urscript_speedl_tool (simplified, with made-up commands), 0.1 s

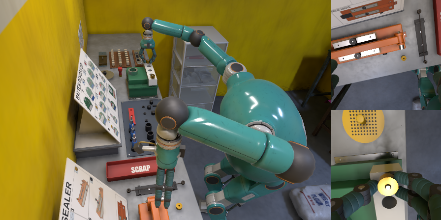R -67 719 1378, 1 100 0, 99 -1 17, 20, tips 0 -18 146, 12 19 147, -12 19 146. L 35 561 392, 0 100 0, 8 0 100, 126, tips 0 75 145, 12 -74 147, -12 -74 147. Base. Camera 862, 4 63 78, 100 -7 0

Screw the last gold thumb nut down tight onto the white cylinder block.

right: speedl(in_tool([-0.002, 0.000, 0.009, 0.01, 0.02, -1.86]), a=5)
right: rq_move(203)
right: set_thumb([0.000, 0.000, 0.000])
right: set_index([0.000, 0.016, 0.001])
right: set_middle([0.000, 0.014, 0.001])
left: speedl(in_tool([0.000, 0.000, 0.000, 0.00, 0.00, 0.00]), a=5)
left: rq_move(0)
left: set_thumb([0.000, 0.000, 0.000])
left: set_index([0.000, 0.000, 0.000])
left: set_middle([0.000, 0.000, 0.000])
set_base([0.000, 0.000, 0.00])
